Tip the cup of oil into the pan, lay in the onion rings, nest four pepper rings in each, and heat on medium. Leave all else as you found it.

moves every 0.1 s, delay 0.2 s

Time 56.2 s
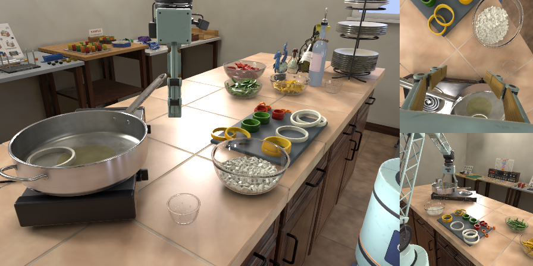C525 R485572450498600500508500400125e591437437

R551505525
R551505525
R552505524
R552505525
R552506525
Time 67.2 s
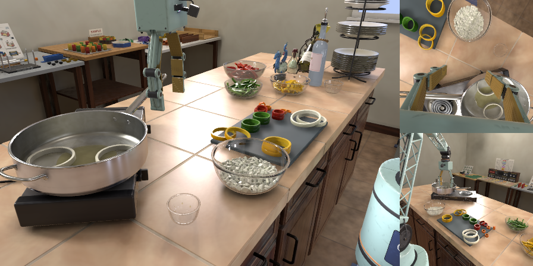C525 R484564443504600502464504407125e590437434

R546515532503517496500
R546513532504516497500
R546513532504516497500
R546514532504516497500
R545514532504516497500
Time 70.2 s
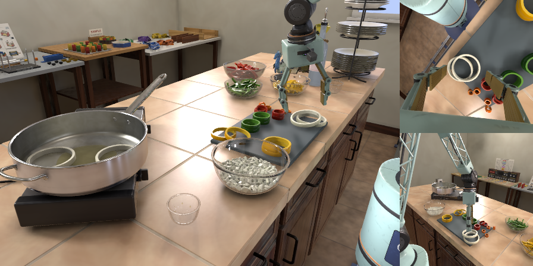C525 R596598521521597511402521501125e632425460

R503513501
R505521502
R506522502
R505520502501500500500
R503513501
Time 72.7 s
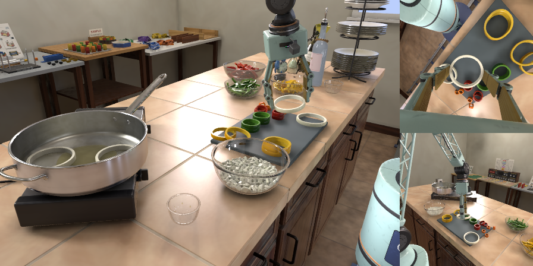C525 R575587504521597512402521500108e630424450

R456482468496499503500
R456484468496499503500
R455485467496499503500
R455487467497500503500
R455488466497500503500
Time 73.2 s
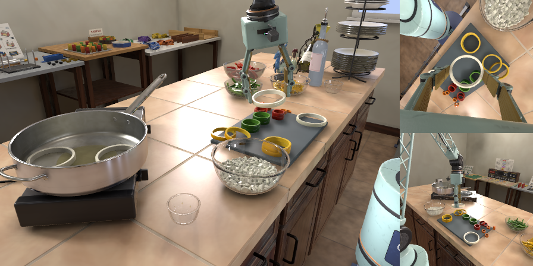C525 R553577488518598510402518498108e626424445

R454490467497499504500
R454492467
R454492466497499503500
R453494466497499504500
R453496466
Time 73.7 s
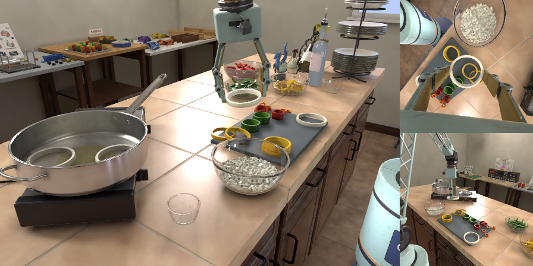C525 R527571469514599509401515496108e614427440

R453497466497500504500
R453497466497499504500
R454496466497499504500
R453497466497499504500
R453497467
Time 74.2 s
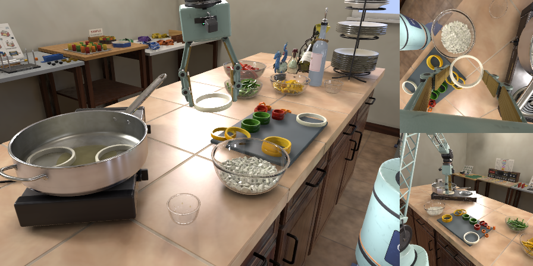C525 R504569452510599506401511495108e600432435

R454497466497499503500
R453497465497499504500
R453498466498499504500
R453497466498499504500
R453498466498499504500
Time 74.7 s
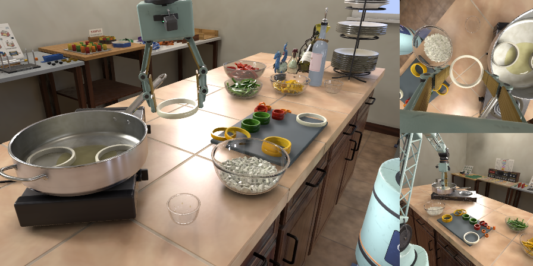C525 R480566434507600504401508493108e584440430

R453499466498499504500
R453501466498500504500
R453503466498500504500
R453506466498499504500
R454511467498499504500
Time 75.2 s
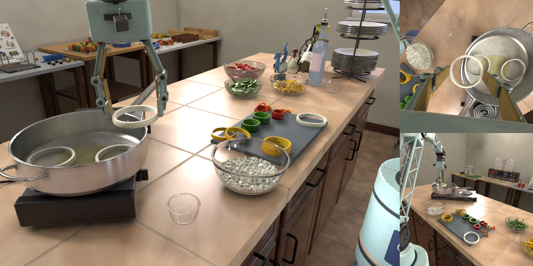C525 R459566419504600502400504492108e571448424

R456519469
R459527471
R465536475
R472539481
R482534488498499503500
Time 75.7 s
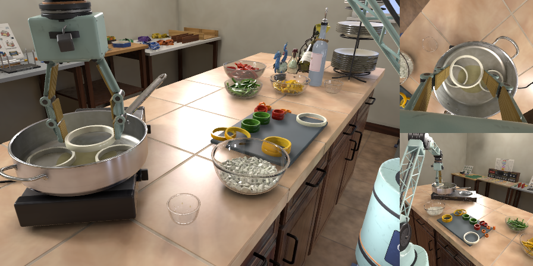C525 R436576402503600502400503492108e548468414

R489525493
R496513498
hold
hold
hold
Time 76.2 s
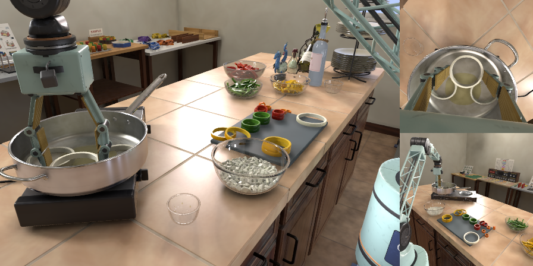C525 R430587398501600500400501491108e543474413

R500507497
R500512494
R500515494501501500500
R500512497
R500507500
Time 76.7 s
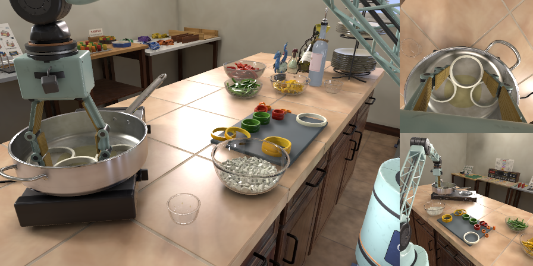C525 R431591396501600500400501491108e543474412

hold
hold
R500500500
hold
hold
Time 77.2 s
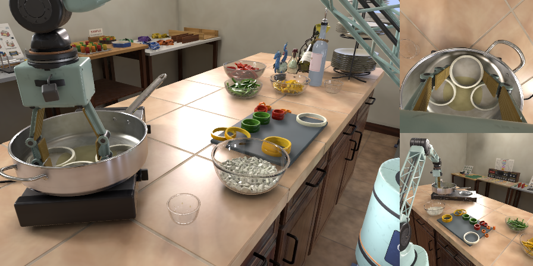C525 R430592396500600500400500492108e543475412

hold
R500500500500500500517
hold
hold
hold
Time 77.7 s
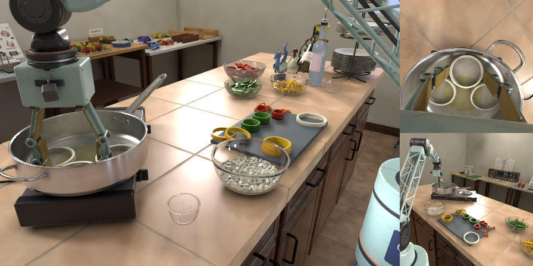C525 R430592396500600501400500491112e543475412

hold
hold
R500498500
R500491500
R502482501
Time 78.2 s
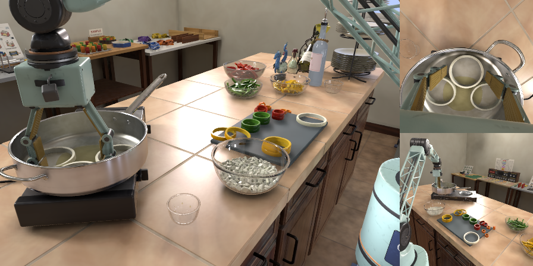C525 R430592396500600500400500491125e543475412

R506468504
R511458509
R521457516
R530463523
R539473528
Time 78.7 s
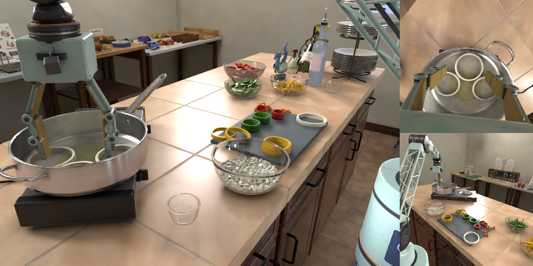C525 R434578399499600500400499491125e547470413

R543481531
R545491533
R545497533
R546501533
R546503534
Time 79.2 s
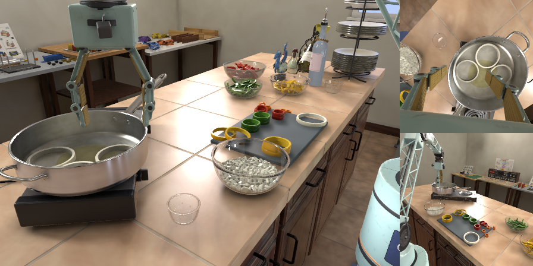C525 R456568416498600500400498491125e571449423

R546504534
R546504534
R546504534
R546504534
R546504534
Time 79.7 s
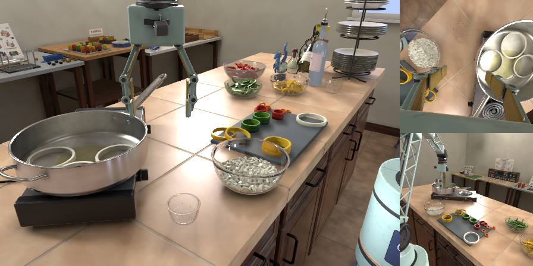C525 R478570431498600500400498491125e586439429

R546505534
R546505534
R546504534
R546504534501500498500
R545504534
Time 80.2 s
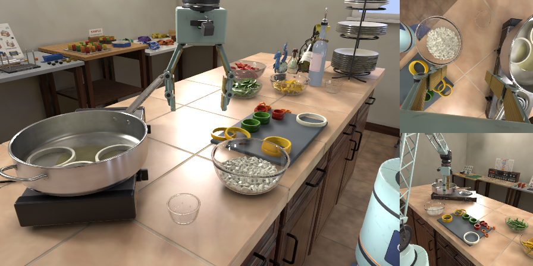C525 R504572450498600499400498491125e607429437

R545505534
R546505534
R546505534
R546504534
R546504534
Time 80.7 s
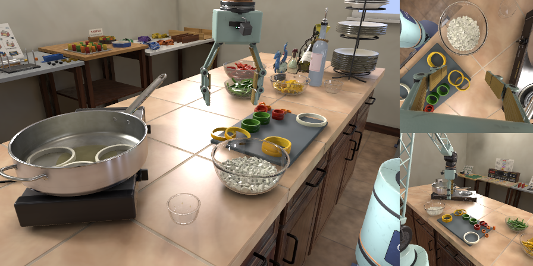C525 R525574466498600499400498491125e620425440

R546504534
R545505534
R546505534
R546506534
R545507534
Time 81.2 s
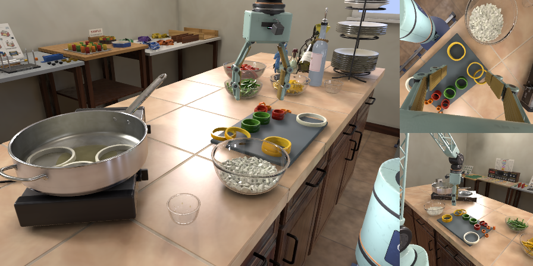C525 R548576483498600498400498491125e634422442

R545508534
R545510535
R545511534
R545512534
R545515533
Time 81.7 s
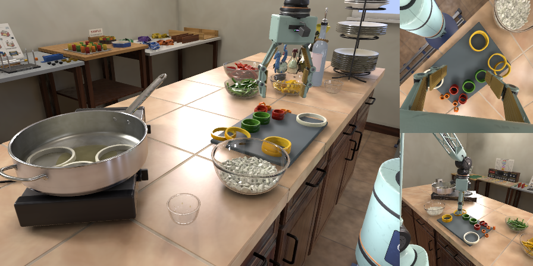C525 R574581502498600498400497491125e645421445

R544517533
R544520532
R542522532
R539525529
R535527527
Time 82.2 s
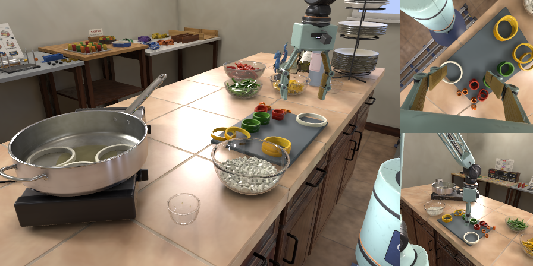C525 R594589517497600498400497491125e647421450

R525524519
R515520511
R505511505
hold
hold
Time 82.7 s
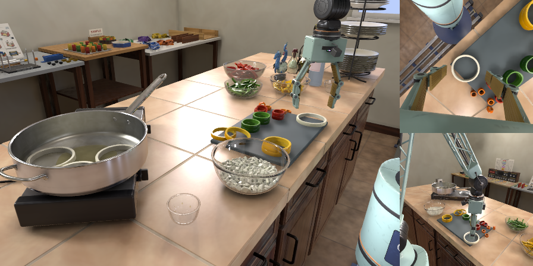C525 R607601526499600499400499491125e645424463

R500500500
R500501500
R500507500
R500514500
R500521500
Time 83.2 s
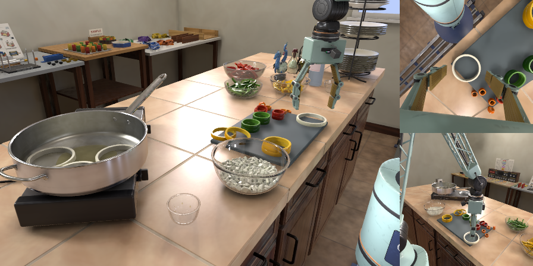C525 R607601527500600500400500491125e644424464

R500523500
R500520500
R500514500
R501507499
hold
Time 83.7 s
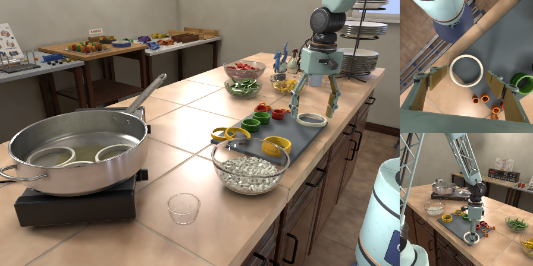C525 R607611527500600500400500491125e639427472

hold
hold
R500500500500500500479
hold
hold
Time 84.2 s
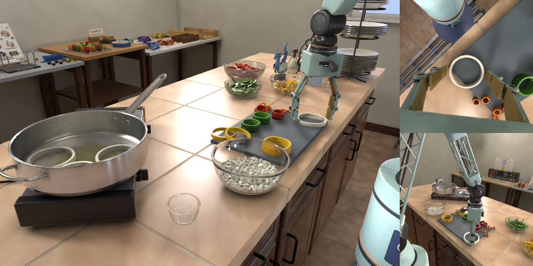C525 R607612526500600500400500491125e638427473

hold
hold
hold
R499499500
R497492499
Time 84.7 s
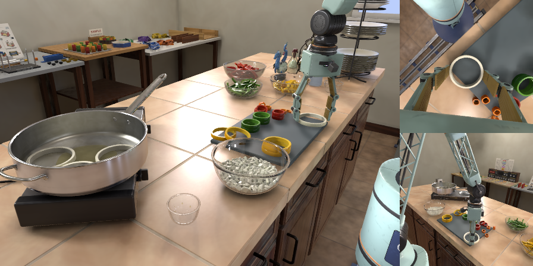C525 R607612526500600500400500491108e639427473

R493483497
R483474491
R471470485
R461469480
R456471478
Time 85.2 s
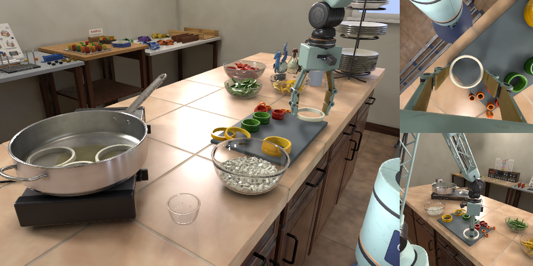C525 R601603523501600501400501492108e641424463

R454474477
R453476476
R453478475
R452479475
R452481475
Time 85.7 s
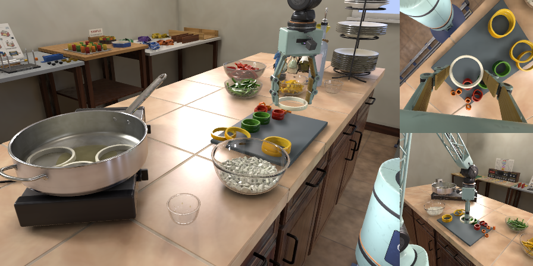C525 R578589511502600502400502492108e639422452

R451482475
R450484475
R450484475
R449486475
R449487474
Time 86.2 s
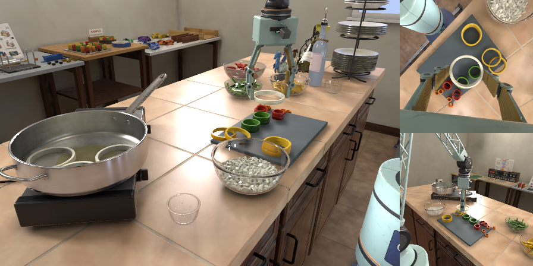C525 R555580500502600502400502492108e634423449

R448489474
R449489474
R448491474
R448492474
R448493474
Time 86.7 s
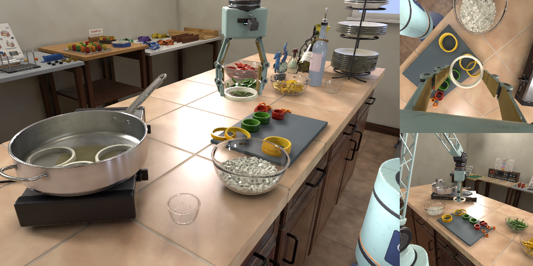C525 R527573485502600502400502491108e619426447

R449493474
R449493474
R448493474
R448493474
R448493474
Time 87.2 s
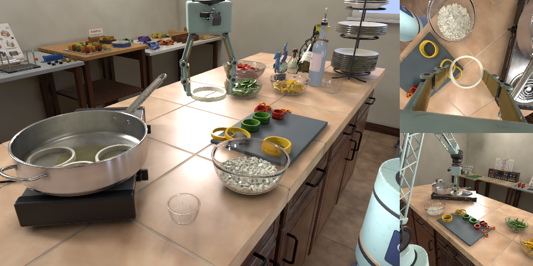C525 R503569473502600501400502492108e606431445

R448493474
R448494474
R448494474
R448494475
R447495474
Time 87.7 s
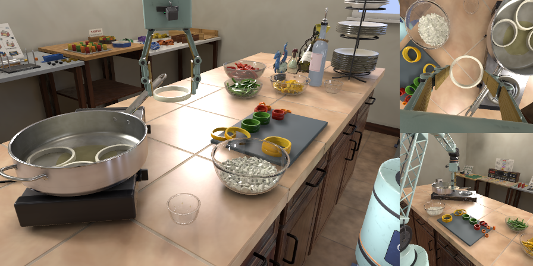C525 R475564458502600501400502491108e584441441

R447496474
R447497474
R447498474
R448502474
R449509475
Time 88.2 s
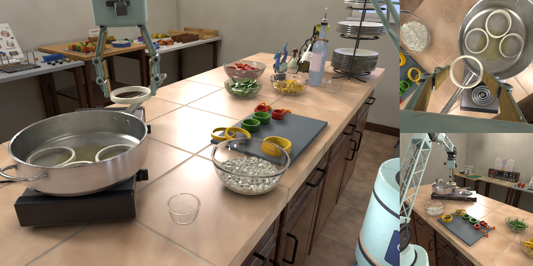C525 R448561445502600501400502491108e563455436

R455524478
R464539483
R477549490
R488550495
R495541499
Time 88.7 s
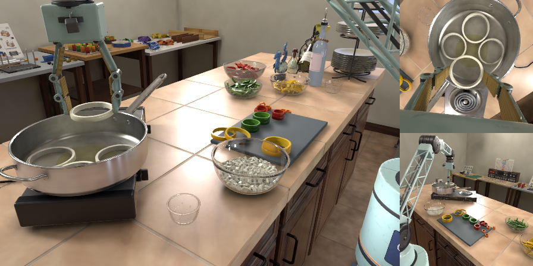C525 R428574435502600501400502491108e544473431

R498529500
R500514501
hold
hold
hold
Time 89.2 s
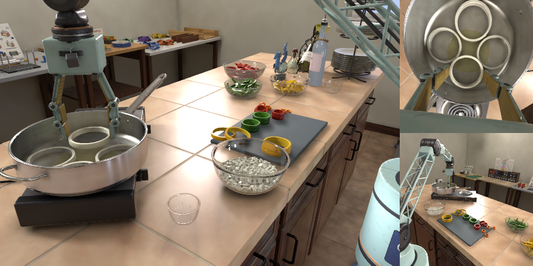C525 R427587434500600500400500491108e542475431

R499506503
R499512506
R499516506
R500513503
R501508501
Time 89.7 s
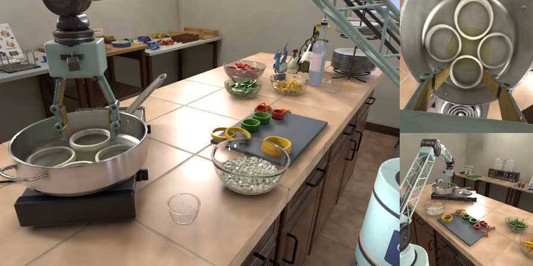C525 R427590436500600500400500491108e541475432

hold
hold
hold
hold
hold
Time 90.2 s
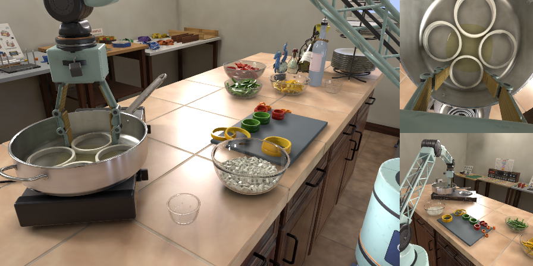C525 R427592437500600500400500491108e541476433

hold
R499500500500500500514
hold
hold
hold
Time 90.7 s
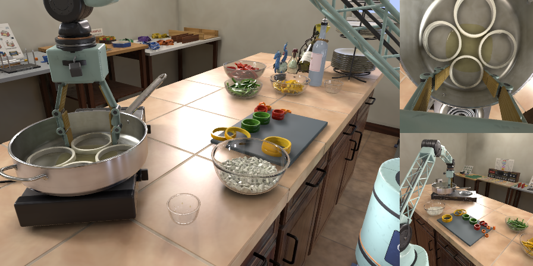C525 R427592437500600500400500491113e540476433

hold
R501495500
R501487500
R502473501
R504460502
